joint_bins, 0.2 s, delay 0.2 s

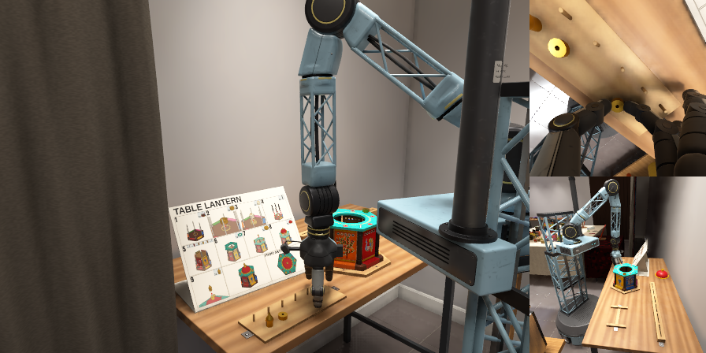R joints -48 44 3 138 45 -3 30, 318 313 832, 0 0 -100, 90 -43 0, 18, tips 0 -23 176, 30 111 168, 0 19 178, -30 110 169. Torso joints 602. Base. Camera -551 699 1377, 94 -26 -21, -27 -96 -2

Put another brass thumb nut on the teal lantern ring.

125 125 125 129 129 131 128 6 128 128 128 128 125 129 128 128 128 128 128 128 128 128 128 128
